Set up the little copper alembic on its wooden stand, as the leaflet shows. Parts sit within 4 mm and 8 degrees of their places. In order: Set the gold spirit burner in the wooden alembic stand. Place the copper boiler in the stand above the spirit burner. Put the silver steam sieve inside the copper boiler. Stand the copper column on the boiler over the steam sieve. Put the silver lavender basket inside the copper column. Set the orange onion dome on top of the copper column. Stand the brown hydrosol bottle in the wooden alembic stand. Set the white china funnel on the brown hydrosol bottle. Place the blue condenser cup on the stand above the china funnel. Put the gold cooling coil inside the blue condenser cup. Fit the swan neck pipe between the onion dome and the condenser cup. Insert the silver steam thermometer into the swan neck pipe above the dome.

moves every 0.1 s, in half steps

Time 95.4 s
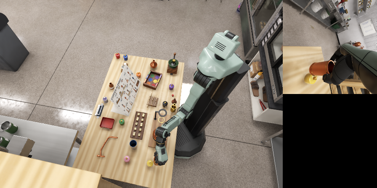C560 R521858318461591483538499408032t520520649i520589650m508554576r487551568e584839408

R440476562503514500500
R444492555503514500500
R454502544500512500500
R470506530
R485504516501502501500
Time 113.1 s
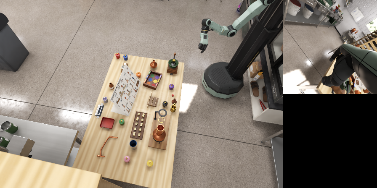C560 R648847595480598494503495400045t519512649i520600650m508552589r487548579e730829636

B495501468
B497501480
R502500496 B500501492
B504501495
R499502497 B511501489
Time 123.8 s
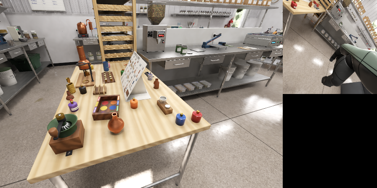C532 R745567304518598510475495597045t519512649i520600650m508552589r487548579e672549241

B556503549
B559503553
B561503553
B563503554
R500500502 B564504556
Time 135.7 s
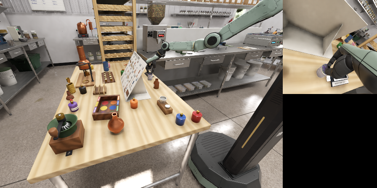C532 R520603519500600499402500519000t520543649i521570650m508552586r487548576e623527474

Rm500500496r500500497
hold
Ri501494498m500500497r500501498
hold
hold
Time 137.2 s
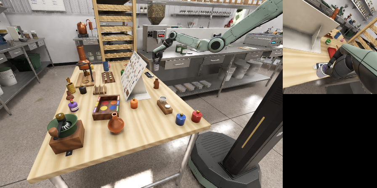C532 R538582537499600500405499532000t520543649i521570650m508553580r487550572e634535477

R561458573500514498500
R563458571500514498500
R564458568500514498500
R564456568500514500500
R566458568500514500500
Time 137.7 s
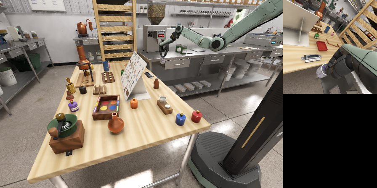C532 R555571556499600499410500544000t520543649i521570650m508553580r487550572e640535485

R566458566500514498500
R564456566500514498500
R566458566500514500500
R566458564502514500500
R563458562502514498500
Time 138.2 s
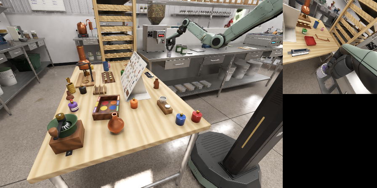C532 R573559574499600500417499556000t520543649i521570650m508553580r487550572e646532493

R556464553500510498500
R545472541500506498500
R527482526
R514490512500500500500
hold
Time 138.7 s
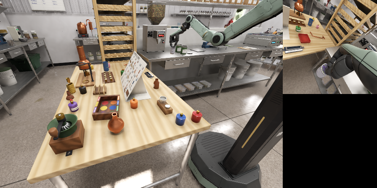C532 R582553582500600499419500559000t520543649i521570650m508553580r487550572e650528499

hold
hold
hold
B501500501
B504500505
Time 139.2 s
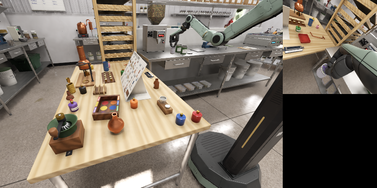C532 R582553582500600500419500559000t520543649i521570650m508553580r487550572e649528500

B509500511
B515500518
R499502504 B520500524
R496502503 B524501529
B528501534
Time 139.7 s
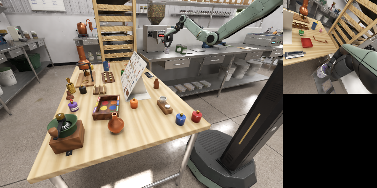C532 R564553581500600499414500552000t520543649i521570650m508553580r487550572e640528504

B532501538
B536501542
B539502548
R496502502 B543502553
B546502555
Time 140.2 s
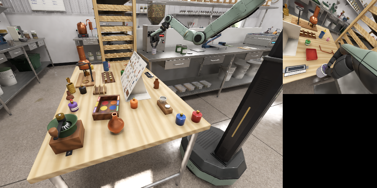C532 R528553575500600499407500535000t520543649i521570650m508553580r487550572e617528513

R498500498 B549503558
B551503562
B553503563
B555504565
B556504567
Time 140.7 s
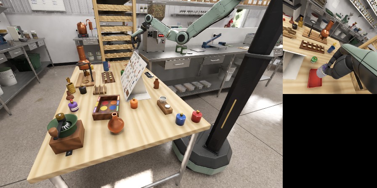C532 R481553555500600499401500511000t520543649i521570650m508553580r487550572e584528517

B556504566
B557504567
B557504568
B556504566
B555504565
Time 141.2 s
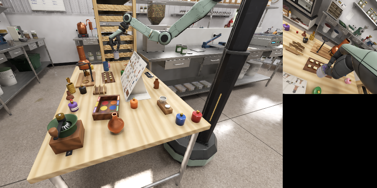C532 R438553523500600499401500485000t520543649i521570650m508553580r487550572e547528513

B554504564
B553504562
B550503558
B547503555
B544503553
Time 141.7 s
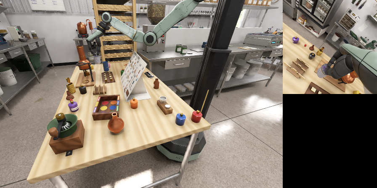C532 R407554486501600500407500462000t520543649i521570650m508553580r487550572e516528501

B542503549
B538502544
B534502539
R501498502 B530502535
B526501529
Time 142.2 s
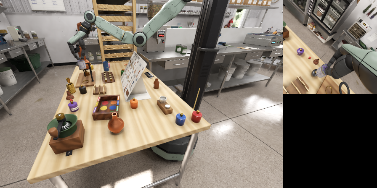C532 R392554455501600500415500447000t520543649i521570650m508553580r487550572e495528488

B521501522
R502498503 B516501518
R501498506 B512501514
R502498503 B507501508
hold
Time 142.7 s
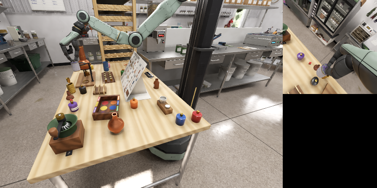C532 R387554447501600500418500443000t520543649i521570650m508553580r487550572e488528483

hold
hold
hold
hold
hold
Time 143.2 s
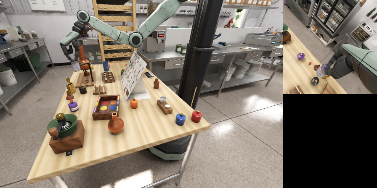C532 R387554446500600500418500443000t520543649i521570650m508553580r487550572e488528483

hold
hold
hold
hold
B500500500 E498500
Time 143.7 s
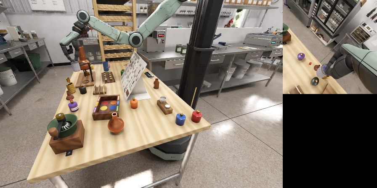C532 R388553446500600500418500443000t520543649i521570650m508553580r487550572e488528483

E483500
E456500
E422500
E391500
E368500
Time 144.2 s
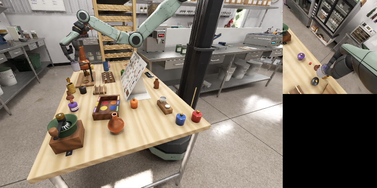C532 R388553446500600500418500443000t520543649i521570650m508553580r487550572e488528483

E355500
E353500
E363500
E384500
E414500
